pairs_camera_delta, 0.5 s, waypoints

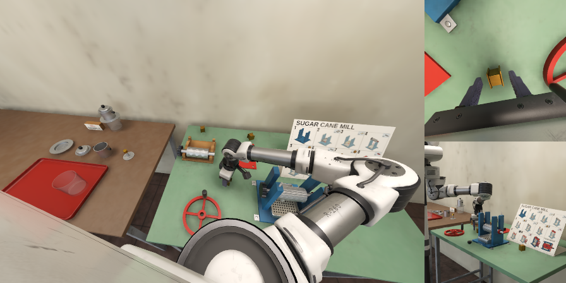R 77 182 695, 0 68 73, -50 64 -59, 58. Base. Camera 671, 0 -68 -73

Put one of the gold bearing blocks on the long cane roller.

position x=+0 y=+3 z=+4 rotation rx=+0.4 ry=-0.5 rz=-0.6 grip=-40 | base forward=+0 left=+0 turn_left=+0.0
